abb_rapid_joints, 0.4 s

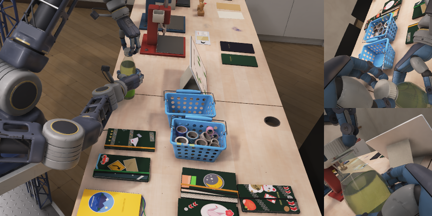R joints -56 104 79 74 -27 -19 14, 71 609 112, -87 47 -17, 48 88 0, 52, tips 13 7 105, 17 72 105, 4 73 105, -11 73 102. L joints 101 42 -23 90 -130 -77 43, 70 611 204, 0 0 -100, -99 -13 0, 23, tips 10 -22 104, 22 -57 105, 3 -57 106, -8 -36 47. Torso joints 491. Camera 981 -108 839, -56 56 -61, 67 74 7
T_ROB_R: MoveAbsJ [-55.8,103.9,79.1,73.9,-27.4,-19.0,14.4], vmax, fine, tool0;
T_ROB_R: g_MoveTo 52.3;
T_ROB_R: Set_thumb [13.0,7.4,104.8];
T_ROB_R: Set_index [17.4,71.9,105.3];
T_ROB_R: Set_middle [3.7,72.7,105.2];
T_ROB_R: Set_ring [-10.6,73.3,102.3];
T_ROB_L: MoveAbsJ [101.3,41.6,-23.1,89.5,-129.7,-77.2,43.0], vmax, fine, tool0;
T_ROB_L: g_MoveTo 22.8;
T_ROB_L: Set_thumb [10.3,-21.5,104.1];
T_ROB_L: Set_index [22.1,-56.9,105.2];
T_ROB_L: Set_middle [3.3,-56.8,105.5];
T_ROB_L: Set_ring [-8.3,-35.8,46.8];
Set_torso [490.6];

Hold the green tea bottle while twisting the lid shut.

T_ROB_R: MoveAbsJ [-55.7,104.1,79.4,73.8,-28.0,-18.2,14.4], vmax, fine, tool0;
T_ROB_R: g_MoveTo 37.7;
T_ROB_R: Set_thumb [12.4,44.8,94.7];
T_ROB_R: Set_index [16.8,51.2,102.3];
T_ROB_R: Set_middle [3.5,62.2,103.1];
T_ROB_R: Set_ring [-9.7,67.9,102.1];
T_ROB_L: MoveAbsJ [101.1,41.2,-23.5,90.4,-128.6,-76.1,44.3], vmax, fine, tool0;
T_ROB_L: g_MoveTo 32.1;
T_ROB_L: Set_thumb [16.3,-15.9,104.5];
T_ROB_L: Set_index [22.1,-64.4,105.4];
T_ROB_L: Set_middle [2.3,-60.7,105.7];
